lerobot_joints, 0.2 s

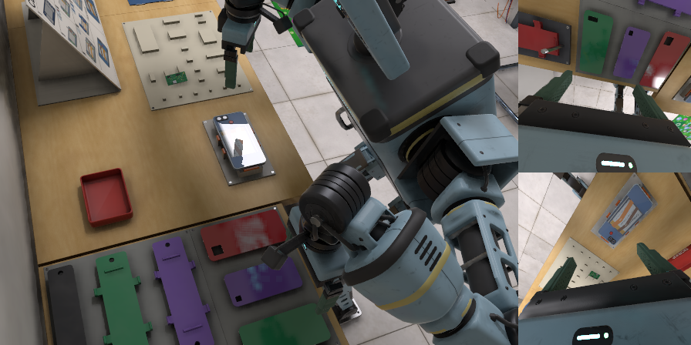R joints 138 36 -67 124 -59 108 -47, 344 -136 191, -1 -1 -100, 60 80 -2, 110. L joints 135 69 -73 123 110 -111 58, 391 327 152, 0 0 -100, 0 -100 0, 110. Torso joints 321. Base. Camera 655 612 867, -29 -55 -79, -93 35 9
{"right_j1.pos": 138.5, "right_j2.pos": 35.5, "right_j3.pos": -67.3, "right_j4.pos": 124.2, "right_j5.pos": -59.3, "right_j6.pos": 108.1, "right_j7.pos": -46.8, "right_grip.pos": 100, "left_j1.pos": 135.0, "left_j2.pos": 69.3, "left_j3.pos": -73.3, "left_j4.pos": 123.1, "left_j5.pos": 110.0, "left_j6.pos": -110.6, "left_j7.pos": 58.2, "left_grip.pos": 100, "t1.pos": 320.7, "forward.pos": 0.0, "left.pos": 0.0, "turn_left.pos": 0.0}

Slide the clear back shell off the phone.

{"right_j1.pos": 137.0, "right_j2.pos": 33.5, "right_j3.pos": -70.7, "right_j4.pos": 124.7, "right_j5.pos": -63.5, "right_j6.pos": 104.9, "right_j7.pos": -32.4, "right_grip.pos": 100, "left_j1.pos": 135.0, "left_j2.pos": 69.3, "left_j3.pos": -73.3, "left_j4.pos": 123.2, "left_j5.pos": 110.0, "left_j6.pos": -110.6, "left_j7.pos": 58.2, "left_grip.pos": 100, "t1.pos": 320.6, "forward.pos": -0.2, "left.pos": 0.0, "turn_left.pos": 0.0}
